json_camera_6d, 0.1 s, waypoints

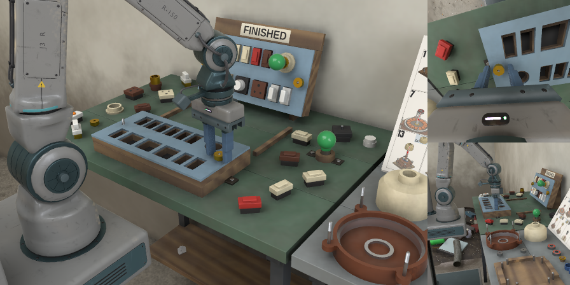R 11 22 1032, 4 88 47, -69 -32 65, 40. Camera 565, -4 -88 -47
{"arm": {"position": [0.011, 0.022, 1.032], "rotation": [-0.725, 0.345, -0.596, -0.687, -0.315, 0.654], "gripper": 0.040}}

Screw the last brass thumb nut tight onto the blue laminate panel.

{"arm": {"position": [-0.040, -0.026, 1.041], "rotation": [-0.470, 0.428, -0.772, -0.882, -0.189, 0.432], "gripper": 0.040}}
